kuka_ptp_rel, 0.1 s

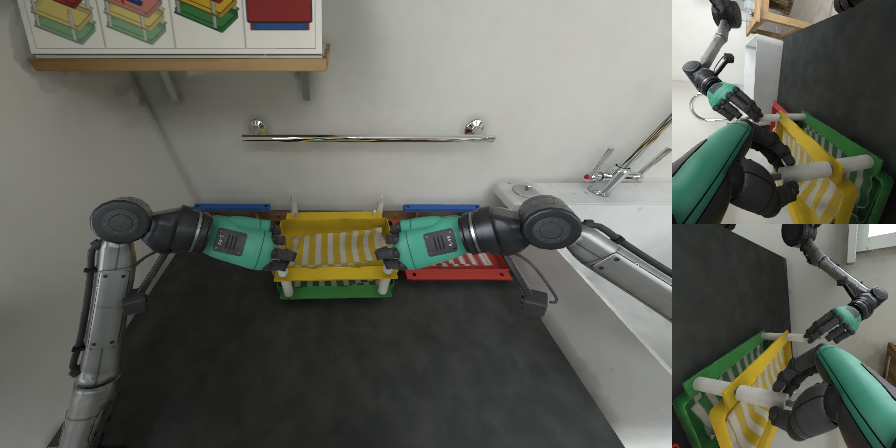R joints 32 63 -25 131 88 -55 -78, 446 -110 175, 64 23 -74, -34 94 0, 15, tips 15 30 124, 23 60 125, 7 61 126, -10 43 56, -22 42 51. L joints 20 18 0 131 67 -96 -86, 442 113 173, 61 -23 -76, 34 94 -2, 15, tips 15 -32 124, 24 -62 125, 7 -62 125, -10 -43 56, -22 -41 51. Torso joints 199. Base. Head 0 33. Camera 167 0 511, 73 0 -69, 0 -100 0

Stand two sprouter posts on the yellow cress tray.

R: PTP_REL {A1 0.09, A2 -0.08, A3 -0.22, A4 -0.02, A5 -0.34, A6 -0.13, A7 0.09}
R: GRIP(0.1)
L: PTP_REL {A1 -0.18, A2 0.01, A3 -0.01, A4 -0.05, A5 -0.06, A6 0.14, A7 -0.19}
L: GRIP(0.2)
